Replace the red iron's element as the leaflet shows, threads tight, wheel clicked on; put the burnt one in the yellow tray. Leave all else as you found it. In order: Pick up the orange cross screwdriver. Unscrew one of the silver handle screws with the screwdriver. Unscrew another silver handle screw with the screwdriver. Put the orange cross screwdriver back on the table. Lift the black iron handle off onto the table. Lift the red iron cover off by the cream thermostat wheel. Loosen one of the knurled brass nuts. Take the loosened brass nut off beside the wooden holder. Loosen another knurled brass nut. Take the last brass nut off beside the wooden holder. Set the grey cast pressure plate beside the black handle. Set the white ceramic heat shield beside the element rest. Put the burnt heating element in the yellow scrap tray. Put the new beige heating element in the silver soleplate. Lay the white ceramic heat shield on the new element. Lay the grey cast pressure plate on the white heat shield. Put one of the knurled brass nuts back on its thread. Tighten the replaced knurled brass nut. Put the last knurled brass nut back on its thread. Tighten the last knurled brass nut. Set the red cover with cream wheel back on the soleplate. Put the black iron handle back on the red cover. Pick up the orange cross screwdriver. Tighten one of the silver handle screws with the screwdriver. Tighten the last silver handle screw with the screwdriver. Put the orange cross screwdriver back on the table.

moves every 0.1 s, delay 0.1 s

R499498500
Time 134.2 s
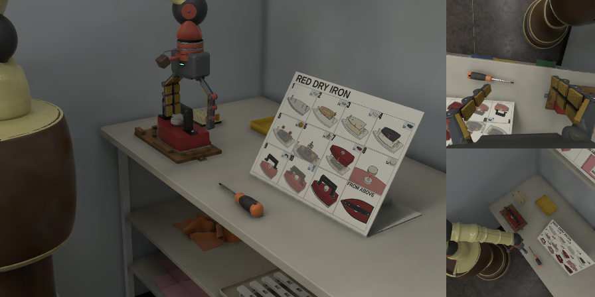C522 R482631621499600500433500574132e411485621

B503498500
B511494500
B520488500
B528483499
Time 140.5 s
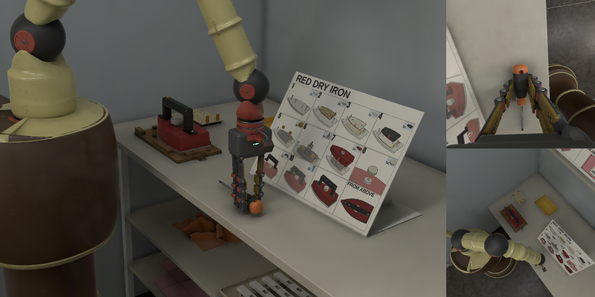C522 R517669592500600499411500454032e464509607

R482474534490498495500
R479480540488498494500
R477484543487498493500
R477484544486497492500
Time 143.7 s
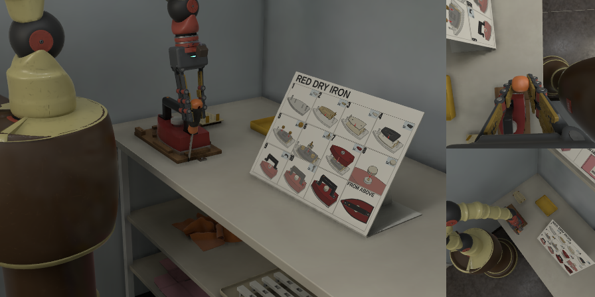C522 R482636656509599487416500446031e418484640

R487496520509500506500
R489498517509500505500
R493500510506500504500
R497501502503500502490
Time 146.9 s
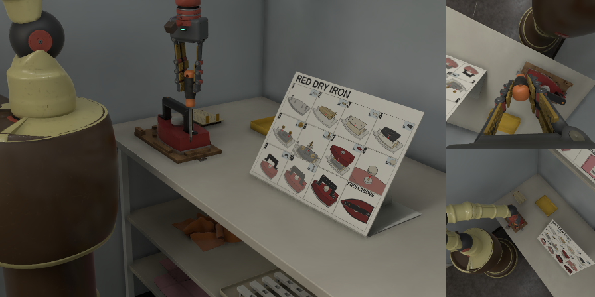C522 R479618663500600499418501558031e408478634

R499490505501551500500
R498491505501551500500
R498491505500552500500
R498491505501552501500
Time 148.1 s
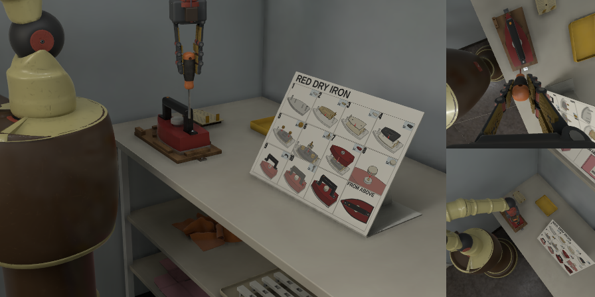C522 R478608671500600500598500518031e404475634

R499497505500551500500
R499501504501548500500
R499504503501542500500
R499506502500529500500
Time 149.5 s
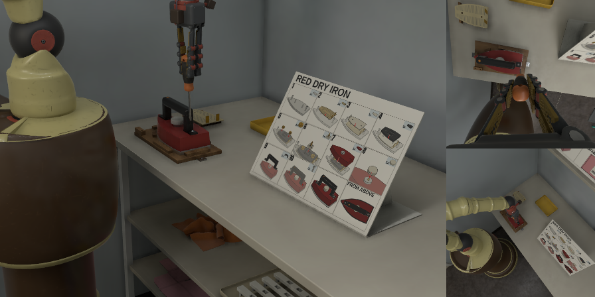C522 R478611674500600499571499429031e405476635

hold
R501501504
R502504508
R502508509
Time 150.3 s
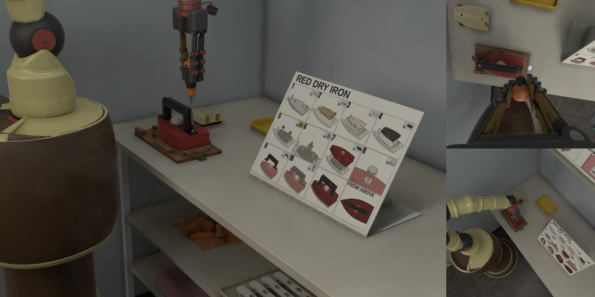C522 R480616678500600500571500429031e410478638

R499502499
hold
hold
hold
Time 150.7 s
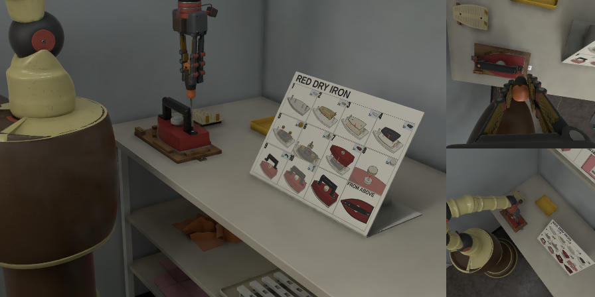C522 R479617678500600499571499429031e411478639

R500501498501478500500
R501501498500455500500
R502502499500446500500
R502501499500445500500
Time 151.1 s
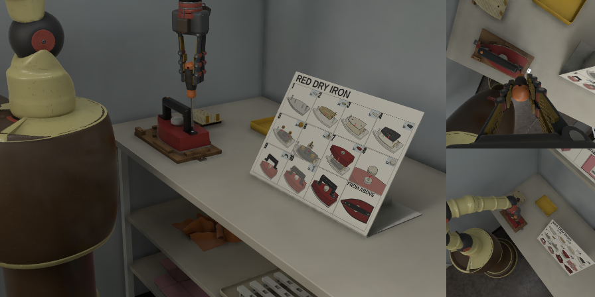C522 R480617678500600500594500465031e412478639

R502501499500444499500
R502501500500444499500
R501501500500445499500
R501501501500445499500
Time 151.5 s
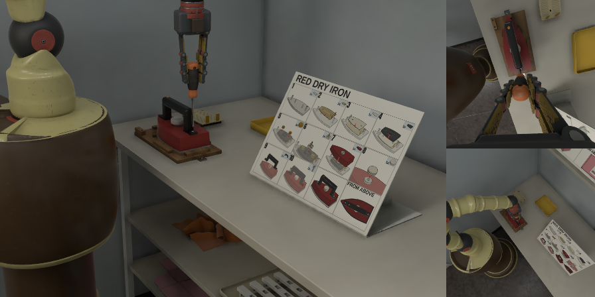C522 R481617678499600499589501546031e413478640

R501500501501445499500
R501500501501445499500
R500500501501445499500
R500500502501445499500
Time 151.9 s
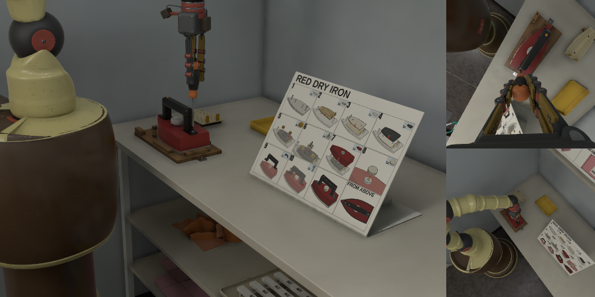C522 R481617679499600499526501597031e413478640

R499500502501445499500
R499500502501445499500
R499500501501446500500e500503500
R498501501501446500500
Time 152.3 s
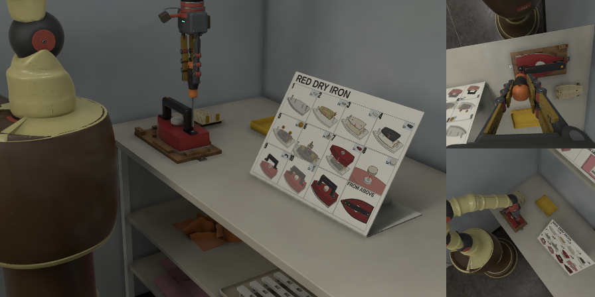C522 R481617680499600499438501579031e413479640

R497501500501445500500
R497501500501445500500
R497501499501445500500
R498501499501445500500
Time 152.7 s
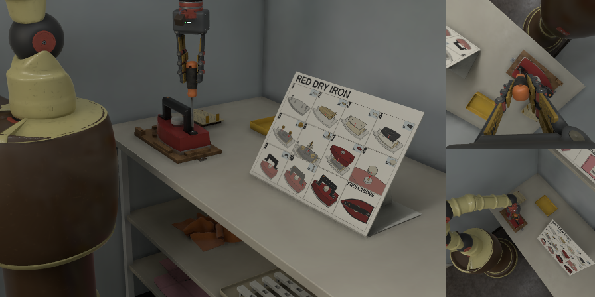C522 R480617680500600499402500518031e412479640

R498501498501445500500
R498501498501445500500
R498501498501445500500
R498501497501446500500
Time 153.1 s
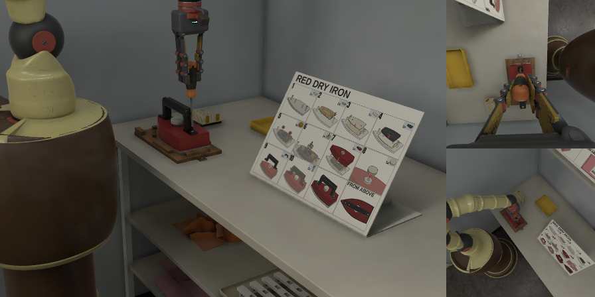C522 R479617679500600499421500439031e412479640

R499501497501446500500
R499501497500445500500
R500501498500445500500
R500501497501449499500
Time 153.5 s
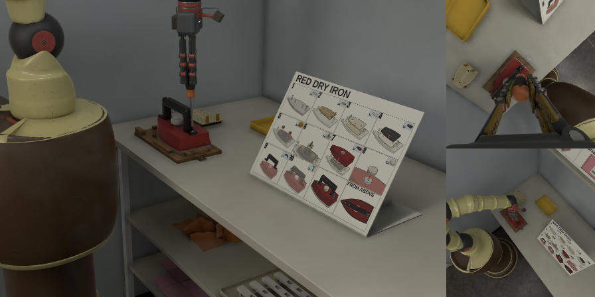C522 R479617679500600499491499400031e411479639

R500501498501468499500
hold
R500501499501498499500
R500501499
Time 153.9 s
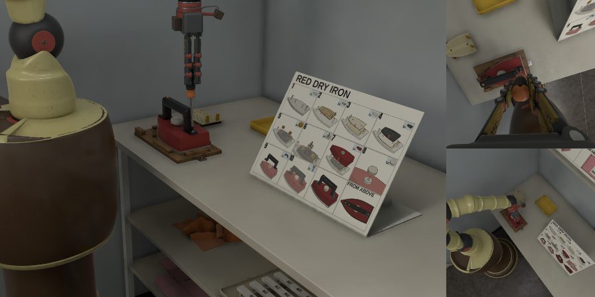C522 R479617678500600499529499404031e411479639

hold
R500500499
R500497499
R499494499501505499500
R498493500501525499500
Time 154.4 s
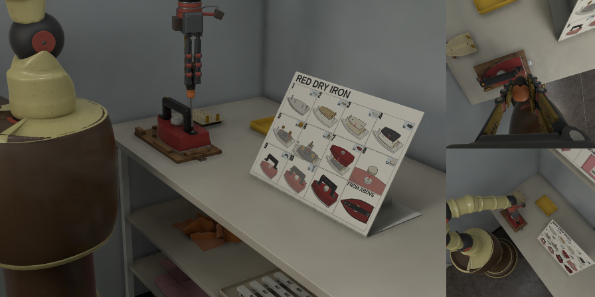C522 R479617678500600499529500404031e411478639

R497495500501546500500
R498498501500556500500
R500499502500558500500
R501499502500558500500
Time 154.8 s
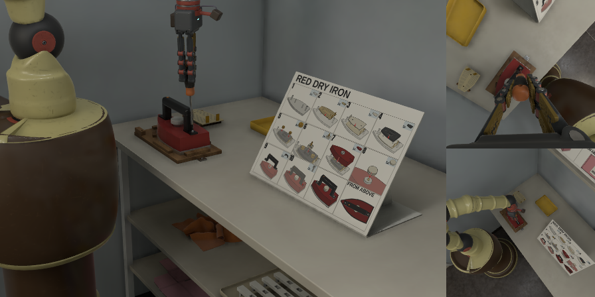C522 R479616679500600500462500408031e410478638

R501498502501558500500
R502498501501558500500
R502498500500558500500
R502498500500558501500
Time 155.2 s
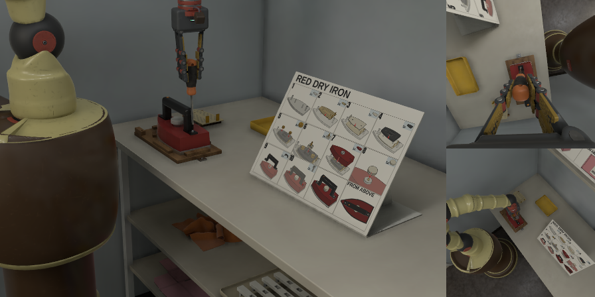C522 R480616680500600500402500481031e411478639

R503498500501558500500
R503499498501558500500
R502499497500559500500
R502498497500559500500
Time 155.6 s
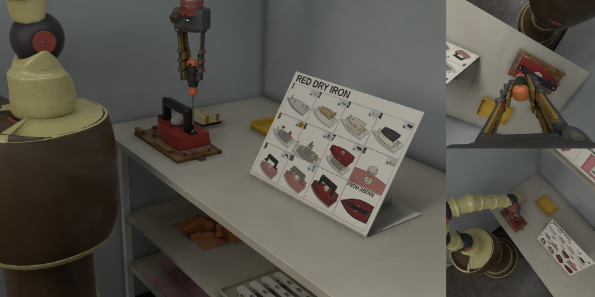C522 R481616680500600500417500555031e411478639

R502498498500558500500
R501499497500558500500
R500499496500558500500
R499498496501558500500
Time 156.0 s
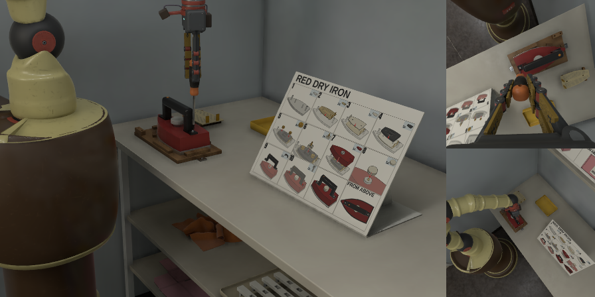C522 R482616679500600499490501599031e412478640

R499498496501558500500
R499498496500558500500
R498499496500558500500
R497500497500558500500
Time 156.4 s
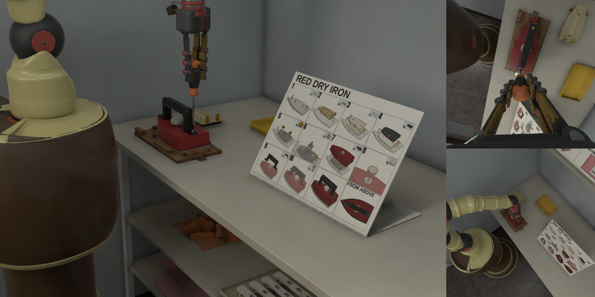C522 R482616678500600500570500571031e412478639

R497500497500554500500
R498502498500534499500
R499504499500512499500
hold
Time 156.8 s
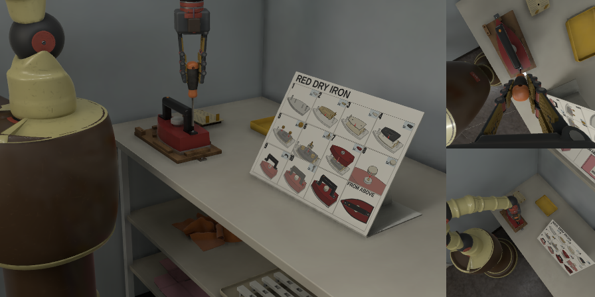C522 R481617677500600500599500516031e411478639

hold
hold
R500501499500476499500
R500501500500451499500
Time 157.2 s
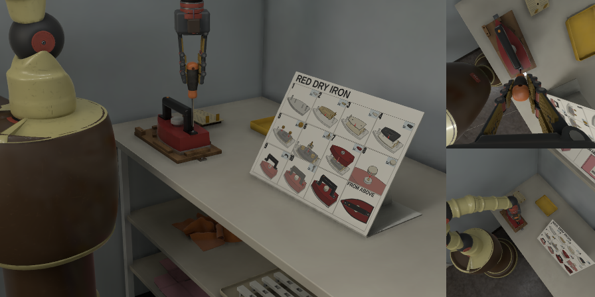C522 R481617677499600500598501520031e412479639

R500501501500442499500
R500501501500441500500
R500501501500440500500
R500501501500440500500
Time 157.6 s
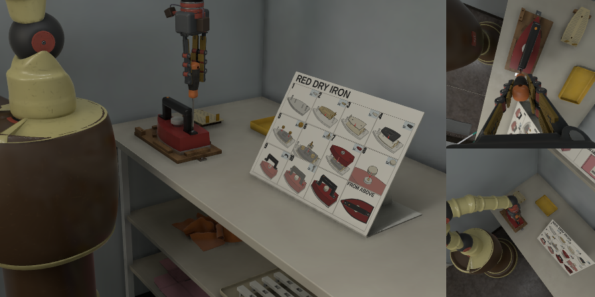C522 R481617678500600500549500587031e412479639

R499501501500441500500
R498501501500441500500
R498501501500440500500
R498501501500440500500
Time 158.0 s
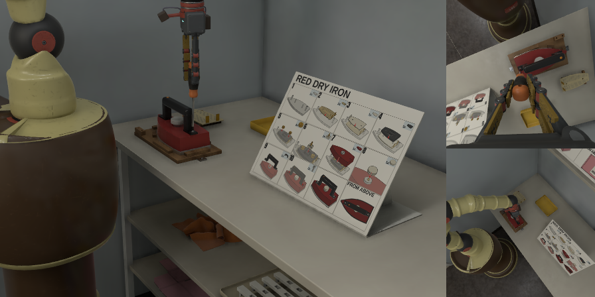C522 R481617679500600500464500593031e412479640

R497501500500441500500
R497501500500441500500
R497501499500441500500
R497501499500440500500
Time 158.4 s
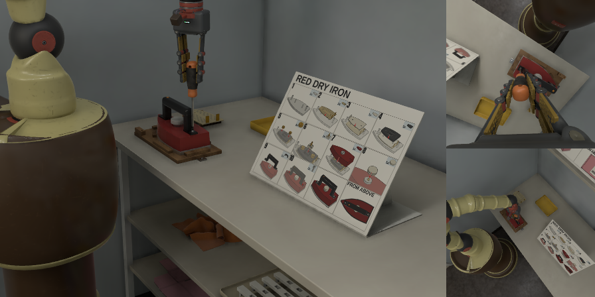C522 R480617680500600500405500531031e412479640

R497501498500440500500
R497501498499441499500
R497501498500441499500
R498501497500441500500
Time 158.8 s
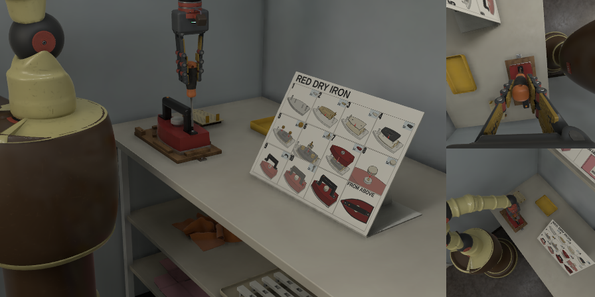C522 R479617679500600500415500447031e412478639

R499501497500441500500
R499501497500440499500
R499501497500440499500
R500501497500445499500
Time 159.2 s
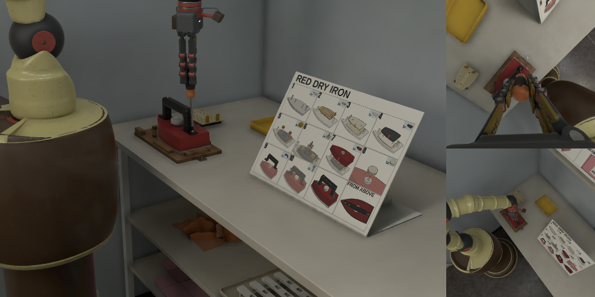C522 R479617679499600500488500401031e411478639

R500501498500465499500
hold
R499501499500497499500
hold
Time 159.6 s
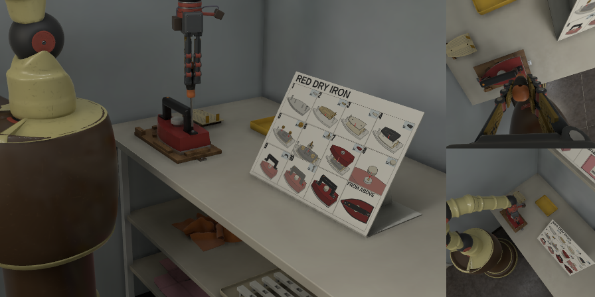C522 R479617678499600499529500404031e411478639

R499500499
R500497499
R500494499501503499500
R499493499501524499500
R497495500500546500500
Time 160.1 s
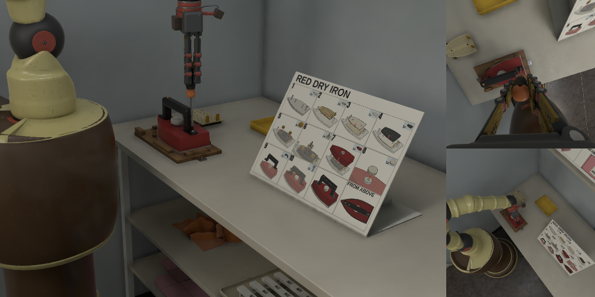C522 R479616678500600500522500403031e410478638

R498498501500556500500
R500499502501558500500
R501499502501558500500
R501498501500558500500
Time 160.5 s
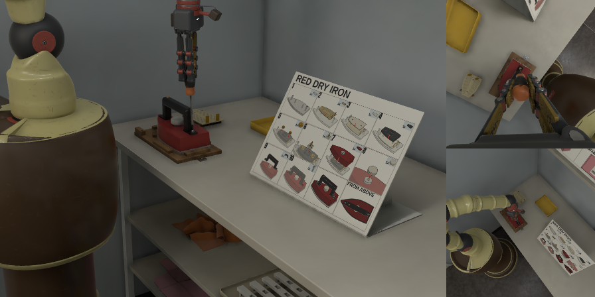C522 R479616679500600500452500412031e410478639

R501498500500558500500
R502498500501558500500
R502499499501559500500
R502499499500559500500
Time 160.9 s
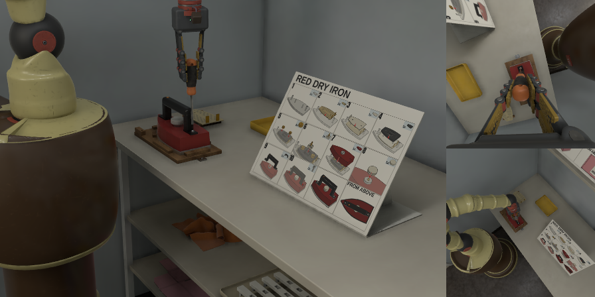C522 R480615680500600500402500481031e411478639

R502498498500558500500
R502498498501558500500
R501498498501558500500
R501499497500558500500
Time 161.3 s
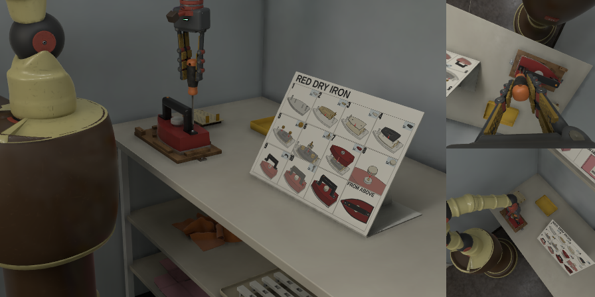C522 R481615680500600500423500564031e411478639

R501499497500558500500
R500498497501558500500
R499498497501558500500
R499498496500558500500
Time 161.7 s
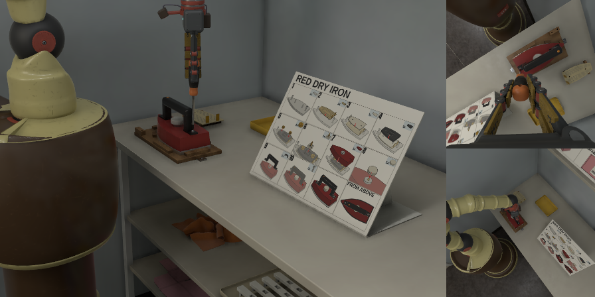C522 R481616679500600500501500600031e412478639

R498499496500558500500
R498499497500558500500
R498499498501559500500
R498500498501555500500
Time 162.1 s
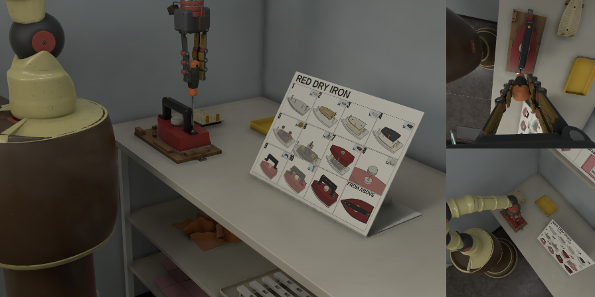C522 R481616678500600500577500563031e411478639

R498503498500534500500
R498504499
R499502499
R499501499500500500500
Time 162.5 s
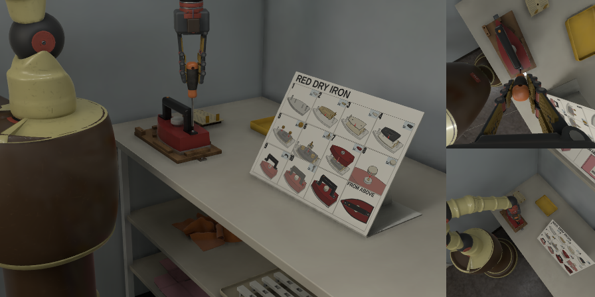C522 R480617677500600500599500516031e411478639

hold
hold
R500501499500475500500
R501501500500451500500
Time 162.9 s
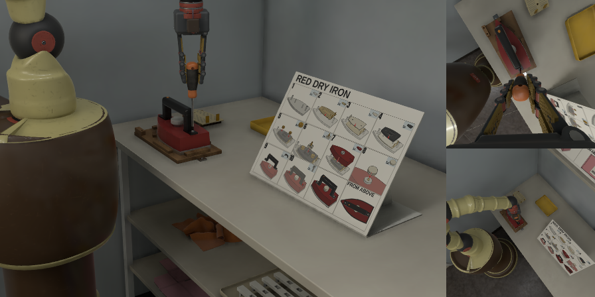C522 R480617677500600500599500515031e412478639

R501501501500442500500
R500501501500441500500
R499501501500440500500
R499501501500440500500
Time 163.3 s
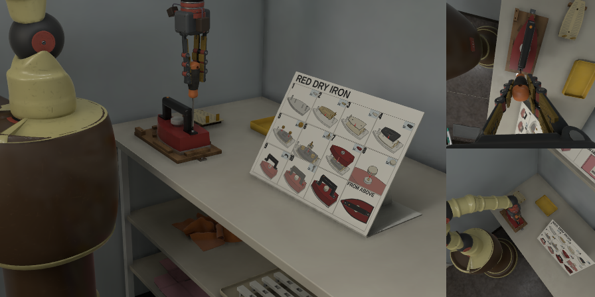C522 R481617678500600500558500581031e412478639

R499501501500441500500
R499501501500441500500
R498501500500441500500
R498501500500441500500
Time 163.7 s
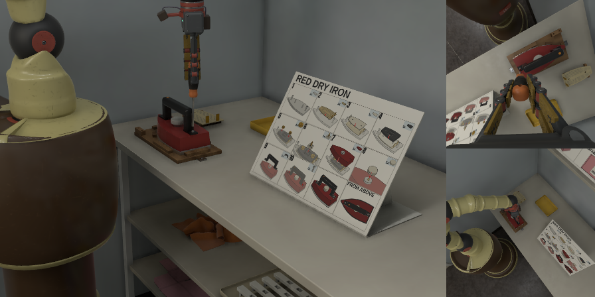C522 R481617679500600500474500597031e412478640

R497501500500440500500
R497501500499440500500
R497501499499441500500
R497501498500441500500
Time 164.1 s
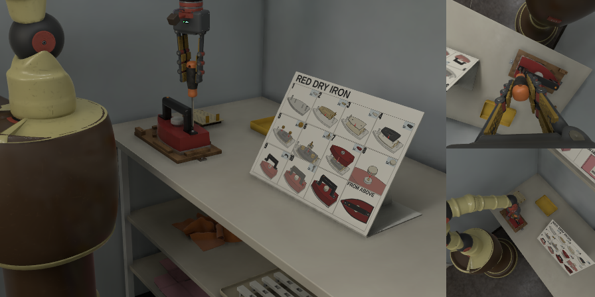C522 R480617680500600500409500541031e412478640

R498501498500441500500
R498501498499441500500
R498501498499440500500
R498501497500440499500
